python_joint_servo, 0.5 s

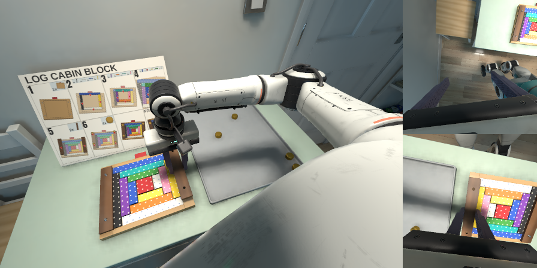R joints 70 39 -80 110 -105 93 -96, 414 -146 51, 0 0 -100, 25 97 0, 33. L joints 33 120 -10 124 126 -96 25, 260 402 307, 0 0 -100, 0 -100 0, 128. Torso joints 357. Base. Head -34 48. Camera 135 -45 524, 55 -38 -74, -56 -83 0
right.servo_j([1.230, 0.677, -1.393, 1.920, -1.832, 1.623, -1.677])
right.gripper.move(0.033)
left.servo_j([0.580, 2.098, -0.168, 2.163, 2.199, -1.682, 0.431])
left.gripper.move(0.128)
torso.move(0.357)
base.move(0.000, 0.000, 0.000)
head.move(-0.600, 0.837)

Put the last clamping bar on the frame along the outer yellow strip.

right.servo_j([1.208, 0.674, -1.408, 1.905, -1.858, 1.598, -1.686])
right.gripper.move(0.023)
left.servo_j([0.567, 2.097, -0.158, 2.159, 2.198, -1.681, 0.432])
head.move(-0.598, 0.837)
